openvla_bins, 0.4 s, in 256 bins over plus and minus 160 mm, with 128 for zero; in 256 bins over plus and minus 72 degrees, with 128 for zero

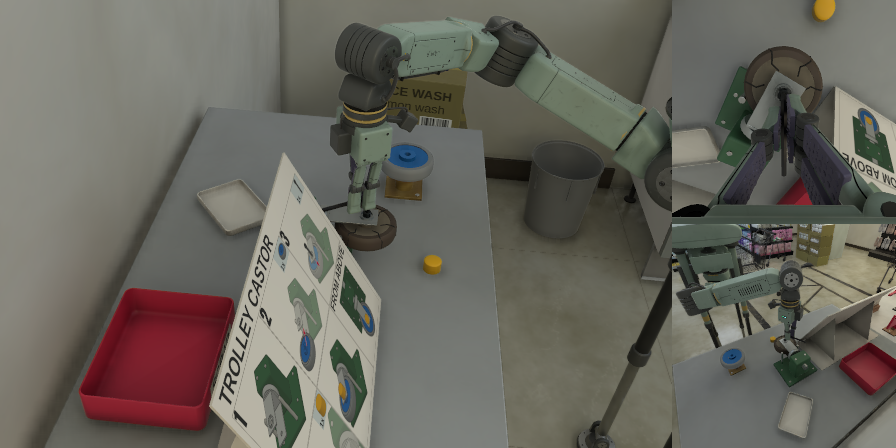R 36 -39 1150, -3 78 63, 41 58 -70, 5. Base. Camera 1653, 3 -77 -63

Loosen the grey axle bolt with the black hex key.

129 129 127 128 119 121 42 128 128 128
